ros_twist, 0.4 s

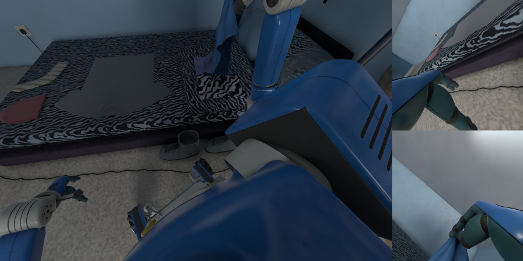R 516 -479 726, 76 -22 -61, 58 -18 79, 0, tips 7 48 118, 19 36 119, 4 61 124. L 460 299 247, 0 0 -100, -100 -9 0, 92, tips 15 7 124, 21 -99 126, 4 -101 125. Base. Head -37 59. Camera 106 -42 840, 41 -32 -85, -61 -80 0

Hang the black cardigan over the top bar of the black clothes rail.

right_twist: {linear: {x: 0.036, y: 0.236, z: 0.018}, angular: {x: -0.03, y: -0.07, z: 0.33}}
right_gripper: {position: 0.000}
right_thumb: {thumb_x: 0.000, thumb_y: 0.000, thumb_z: 0.000}
right_index: {index_x: 0.000, index_y: 0.000, index_z: 0.000}
right_middle: {middle_x: 0.000, middle_y: 0.000, middle_z: 0.000}
left_twist: {linear: {x: 0.000, y: 0.000, z: 0.000}, angular: {x: 0.00, y: 0.00, z: 0.00}}
left_gripper: {position: 0.092}
left_thumb: {thumb_x: 0.000, thumb_y: 0.000, thumb_z: 0.000}
left_index: {index_x: 0.000, index_y: 0.000, index_z: 0.000}
left_middle: {middle_x: 0.000, middle_y: 0.000, middle_z: 0.000}
cmd_vel: {linear: {x: 0.000, y: 0.000}, angular: {z: 0.000}}
head: {pan: 0.00, tilt: 0.00}
